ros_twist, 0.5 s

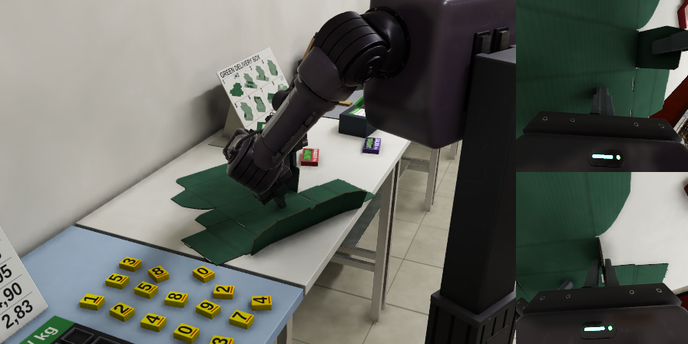R 577 -101 55, -10 0 -99, 0 -100 0, 11. L 497 -1 16, 15 -49 -86, -9 -87 48, 0. Base. Camera -627 982 783, 71 -57 -41, -62 -78 0

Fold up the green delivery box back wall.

right_twist: {linear: {x: 0.001, y: 0.001, z: 0.000}, angular: {x: -0.01, y: 0.00, z: 0.00}}
right_gripper: {position: 0.003}
left_twist: {linear: {x: 0.000, y: 0.001, z: 0.000}, angular: {x: 0.00, y: 0.00, z: 0.00}}
left_gripper: {position: 0.000}
cmd_vel: {linear: {x: 0.000, y: 0.000}, angular: {z: 0.000}}
